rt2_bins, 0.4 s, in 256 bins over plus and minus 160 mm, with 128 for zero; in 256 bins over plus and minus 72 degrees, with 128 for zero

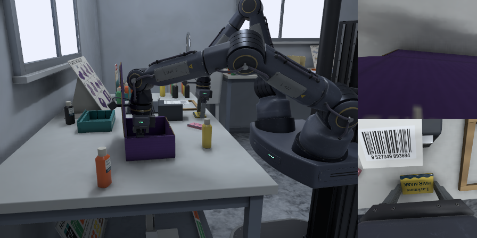R 321 -376 13, 6 0 -100, -8 -100 0, 84. L 634 50 16, 7 0 -100, -1 -100 0, 56. Base. Camera 663 909 353, -17 -95 -27, -98 18 0

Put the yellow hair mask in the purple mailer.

0 128 129 148 128 128 128 79 128 128 148 128 128 128 125 128 128 128
